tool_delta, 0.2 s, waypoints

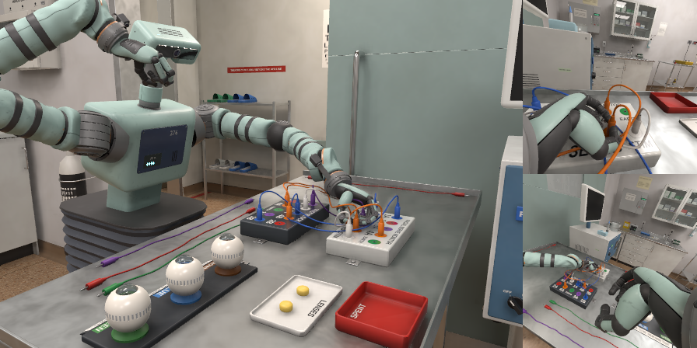R -208 3 870, 27 87 42, 85 0 -53, 10, tips 14 23 90, 15 56 91, 5 36 63. L 194 286 805, -25 62 -74, -94 3 35, 2, tips 16 -29 90, 16 -51 91, 5 -37 59. Base. Camera 1194, 0 21 98, 100 0 0

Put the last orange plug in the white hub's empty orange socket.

R499500500500500500499t500500500i500500500m500500500 L502500490500500500508t498506500i498494500m500500504 B500500500
